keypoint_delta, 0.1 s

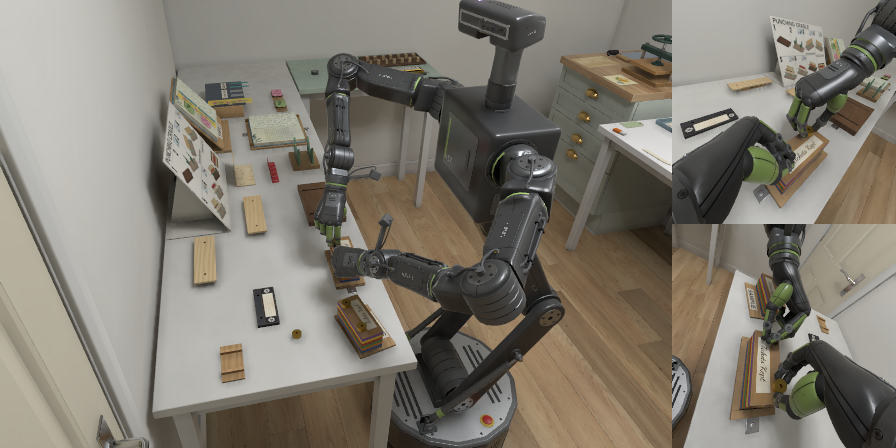R 6 846 1071, 0 100 1, -24 1 -97, 15, tips 12 29 124, 24 58 125, 6 60 125, -10 40 60, -21 40 54. L 45 848 992, 13 71 69, 98 2 -21, 0, tips 17 -42 124, 24 -51 125, 6 -45 119, -10 -41 61, -22 -40 55. Base. Camera 927, 0 60 80, 100 -1 0

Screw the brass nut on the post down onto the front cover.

R498500500501500484498500517t506512497i499497499m500494498r500501497l500501498 L502514498503501498502502497t499496499i499502499m500495505r501501501l500500500
